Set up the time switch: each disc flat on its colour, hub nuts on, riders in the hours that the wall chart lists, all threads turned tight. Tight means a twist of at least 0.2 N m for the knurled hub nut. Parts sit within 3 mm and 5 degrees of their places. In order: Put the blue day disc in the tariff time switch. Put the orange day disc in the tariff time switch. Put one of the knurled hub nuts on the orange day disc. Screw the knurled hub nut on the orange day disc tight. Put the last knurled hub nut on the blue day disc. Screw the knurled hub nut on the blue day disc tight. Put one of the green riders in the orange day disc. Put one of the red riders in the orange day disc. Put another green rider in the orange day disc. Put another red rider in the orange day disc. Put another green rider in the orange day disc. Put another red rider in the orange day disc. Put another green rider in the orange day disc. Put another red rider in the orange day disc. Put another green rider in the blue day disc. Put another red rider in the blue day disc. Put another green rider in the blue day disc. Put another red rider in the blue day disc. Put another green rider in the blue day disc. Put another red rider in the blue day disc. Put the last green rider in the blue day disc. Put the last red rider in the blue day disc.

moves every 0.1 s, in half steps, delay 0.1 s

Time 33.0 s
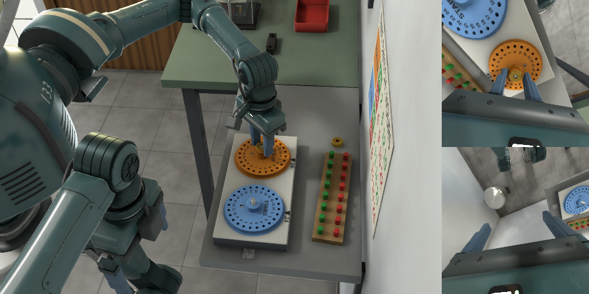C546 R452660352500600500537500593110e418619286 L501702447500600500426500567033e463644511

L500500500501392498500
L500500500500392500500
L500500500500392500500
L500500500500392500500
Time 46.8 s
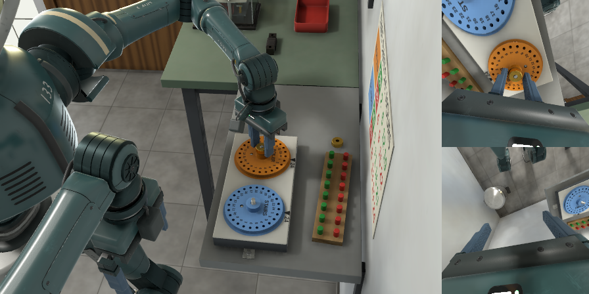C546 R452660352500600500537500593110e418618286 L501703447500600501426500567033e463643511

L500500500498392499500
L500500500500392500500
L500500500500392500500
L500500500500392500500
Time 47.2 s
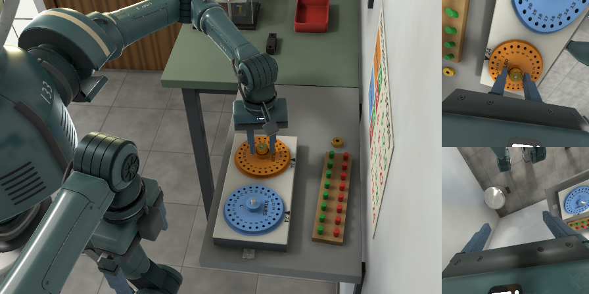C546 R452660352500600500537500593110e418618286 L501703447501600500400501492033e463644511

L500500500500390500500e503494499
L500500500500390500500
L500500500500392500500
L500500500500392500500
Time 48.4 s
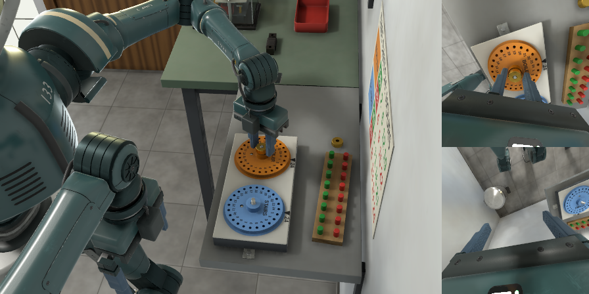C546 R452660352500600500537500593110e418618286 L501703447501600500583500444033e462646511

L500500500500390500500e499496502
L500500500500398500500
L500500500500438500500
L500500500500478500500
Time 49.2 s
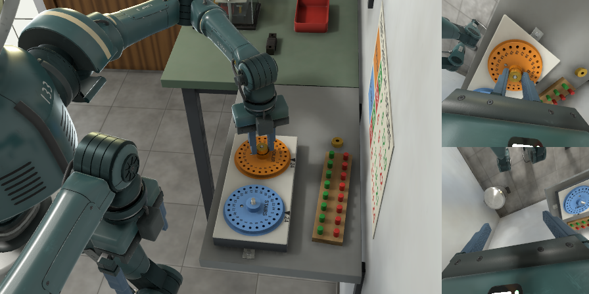C546 R452660352500600500537500593110e418618286 L501703447500600500598499521026e462646511

hold
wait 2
L502500501500546500500
L502500501500590500500
L502500501500604500500
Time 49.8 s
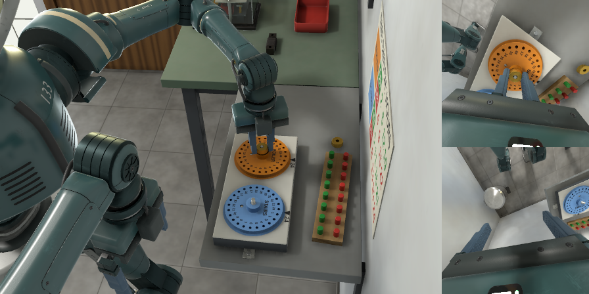C546 R452660352500600500537500593110e418618286 L501703447500600500600500497025e462646511

L502500501500606500500
L502500501500606500500
L502500501500602500500
L502500501500576500500
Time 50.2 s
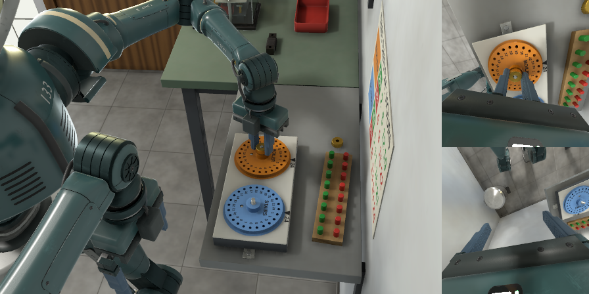C546 R452660352500600500537500593110e418618286 L501703447500600500575500434025e462646511

L502500501500550500500
L502500501500538500500
L502500501500536500500
L502500501501536498500e503492499
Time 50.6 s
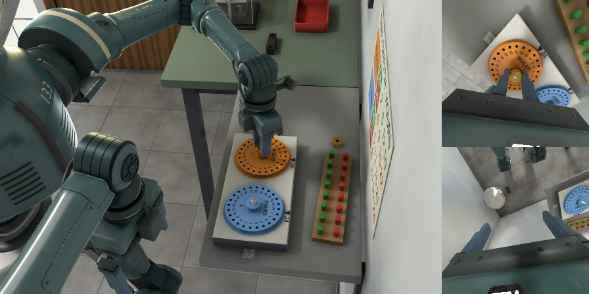C546 R452660352500600500537500593110e418618286 L501703447500600500539500408025e462646511

L502500501501540498500
L502500501500564500500
L502500501500592500500
L502500501500604500500
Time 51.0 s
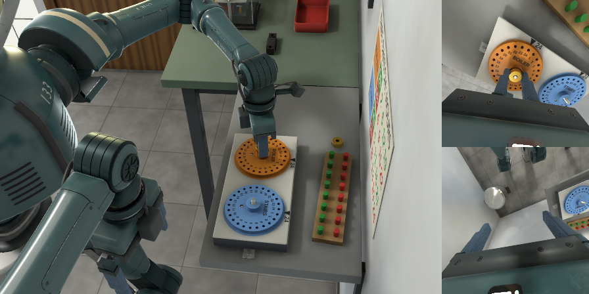C546 R452660352500600500537500593110e418618286 L501703447501600500504500400025e463645511

L502500501500606500500
L502500501500606500500
L502500501500602500500
L502500501500576500500
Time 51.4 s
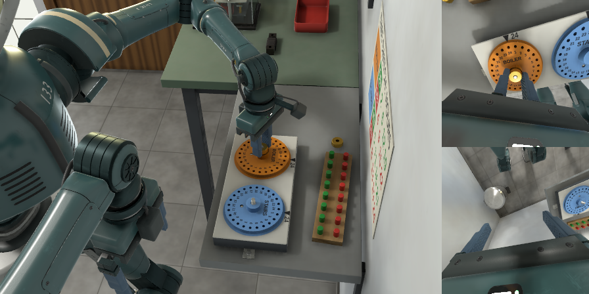C546 R452660352500600500537500593110e418618286 L501703447500600500425500434025e463645511

L502500501500550500500
L502500501500538500500
L502500501500536500500
L502500501500536500500
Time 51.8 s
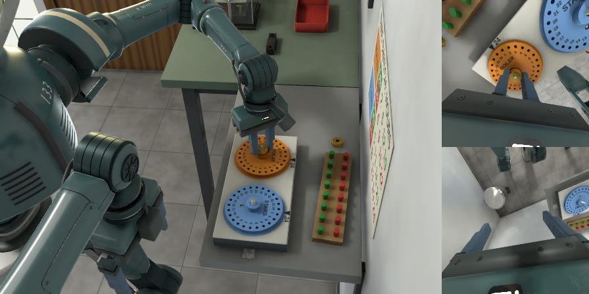C546 R452660352500600500537500593110e418618286 L501703447500600500406500467025e463645511

L502500501500540500500
L502500501500564500500e503492499
L502500501500592500500
L502500501500604500500
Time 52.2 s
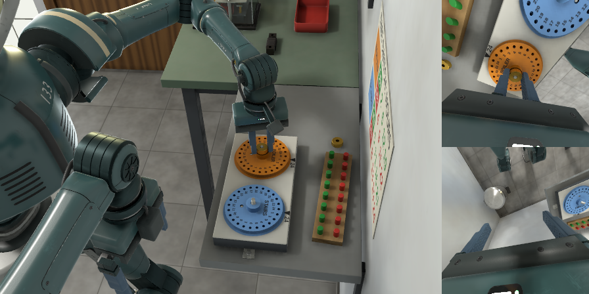C546 R452660352500600500537500593110e418618286 L501703447500600500400500499025e463644511

L502500501500606500500
L502500501500606500500
L502500501500602500500
L502500501500576500500
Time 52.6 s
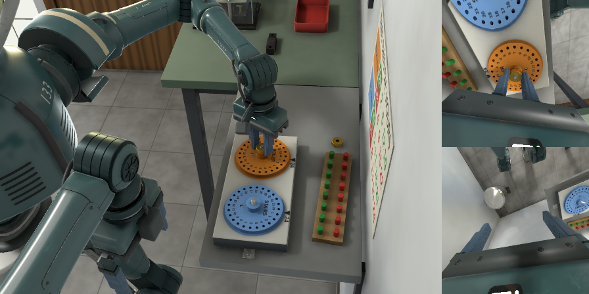C546 R452660352500600500537500593110e418618286 L501703447500600500436500577025e463644511

L502500501500550500500
L502500501500538500500
L502500501500536500500
L502500501500534500500
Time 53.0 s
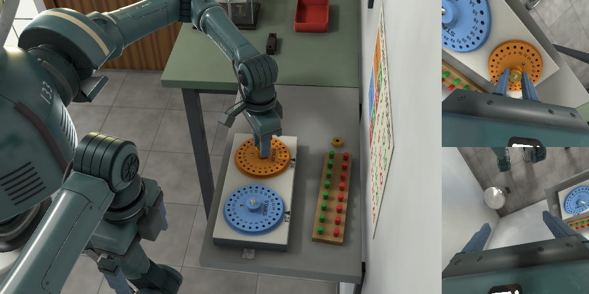C546 R452660352500600500537500593110e418618286 L501703447500600500469500595025e463644511

L502500501500534500500
L502500501501534498500
L502500501501534498500
L502500501500536500500
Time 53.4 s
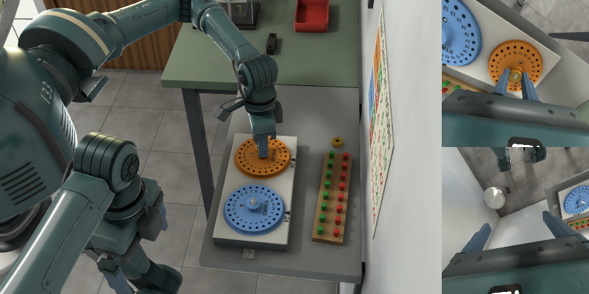C546 R452660352500600500537500593110e418618286 L501703447501600500494500600025e463644511

L502500501500536500500
L502500501500534500500
L500500500500496500500
hold
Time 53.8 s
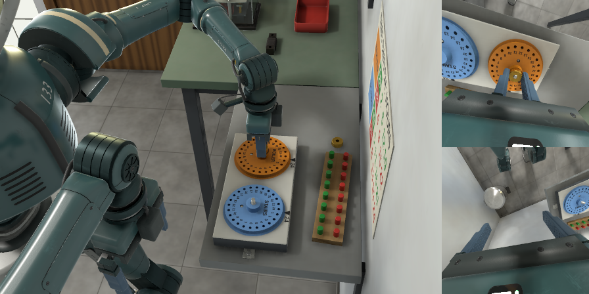C546 R452660352500600500537500593110e418618286 L501703447500600500517500599025e463644511

hold
hold
hold
L500500500500510500500
L500500500500522500500
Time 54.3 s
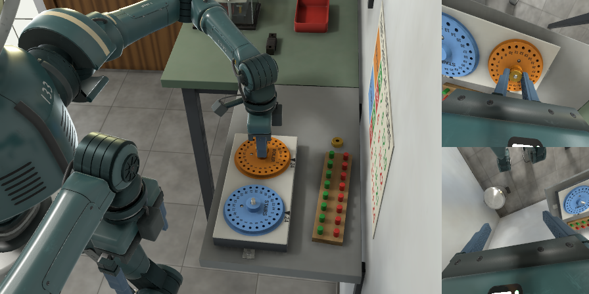C546 R452660352500600500537500593110e418618286 L501703447501600500510500599025e463644511

L500500500500528500500
L499500502500528500500
L499500502500520500500
hold
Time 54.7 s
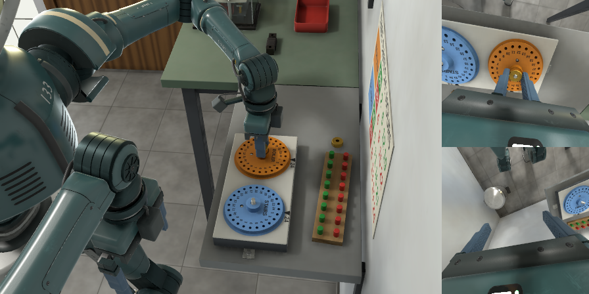C546 R452660352500600500537500593110e418618286 L501703447501600500526500596026e463644511

hold
L500500500500514500500
L500500500500524500500
L499500502500518500500
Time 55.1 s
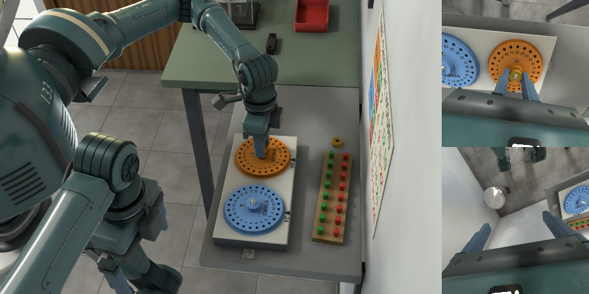C546 R452660352500600500537500593110e418618286 L501703447501600500533500594026e463644511

hold
hold
L500500500502510501500
L500500500502518501500
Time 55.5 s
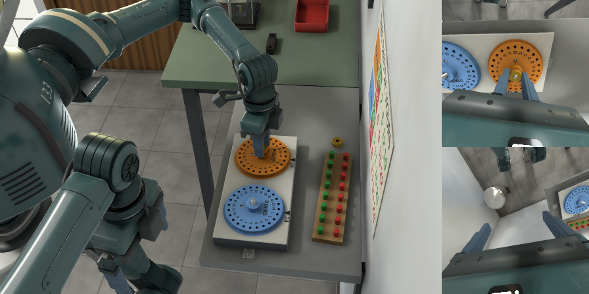C546 R452660352500600500537500593110e418618286 L501703447500600500541500591026e463644511

L500500500500520500500
L500500500500520500500
L500500500500514500500
hold
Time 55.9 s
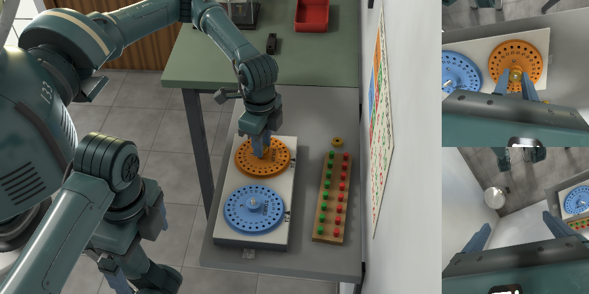C546 R452660352500600500537500593110e418618286 L501703447500600500554500584026e463644511

hold
L500500500500514500500
L500500500500530500500
L500500500500536500500
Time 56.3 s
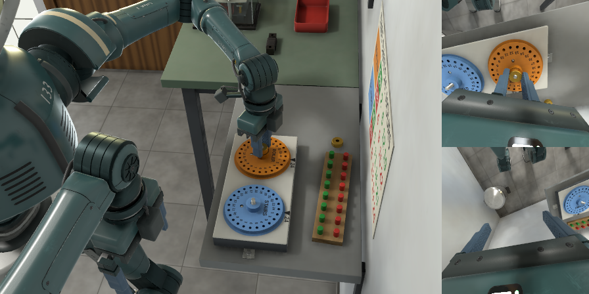C546 R452660352500600500537500593110e418618286 L501703447500600500558500581025e463644511

L500500500500536500500
L500500500500524500500
hold
hold
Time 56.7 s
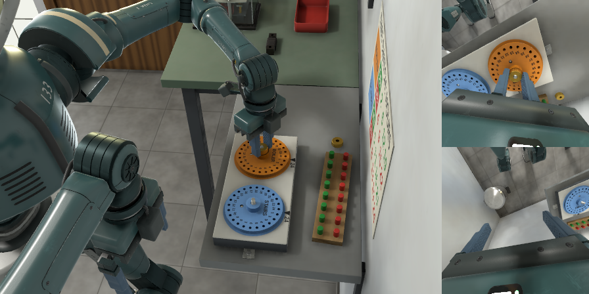C546 R452660352500600500537500593110e418618286 L501703447500600500575500566026e463644511

L500500500500502500510
L500500500500502500507
hold
hold
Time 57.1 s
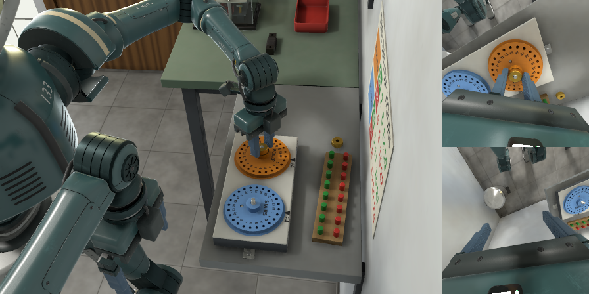C546 R452660352500600500537500593110e418618286 L501703447500600500575500566033e463644511

L500500500500494500500
L500500500500462500500
L500500500500428500500
L500500500500412500500
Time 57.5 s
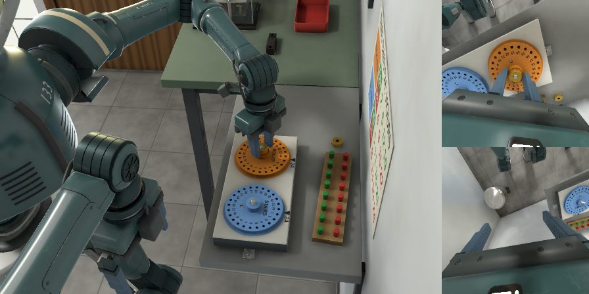C546 R452660352500600500537500593110e418618286 L501703447500600500567500574033e463644511

L500500500500410500500
L500500500500410500500
L500500500500408500500e499496502
L500500500500408500500
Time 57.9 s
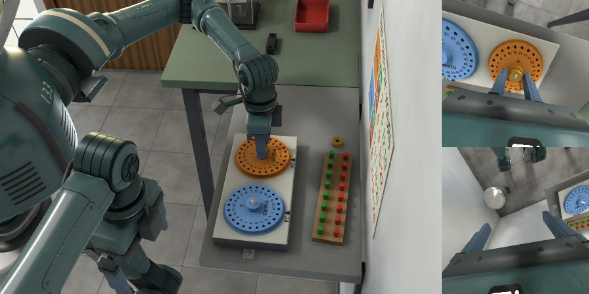C546 R452660352500600500537500593110e418618286 L501703447500600500497500600033e463644511

L500500500500416500500
L500502500500448500500
L500500500500482500500
hold
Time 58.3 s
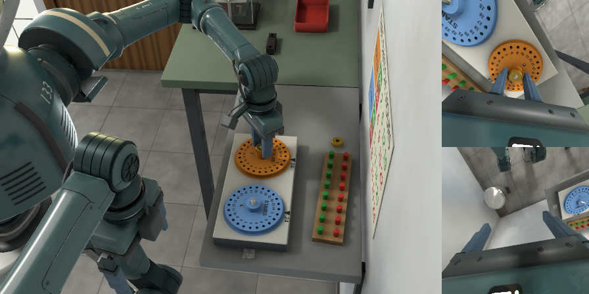C546 R452660352500600500537500593110e418618286 L501704447500600500451500587033e463644511

L500500500500500500480
hold
hold
L500500500
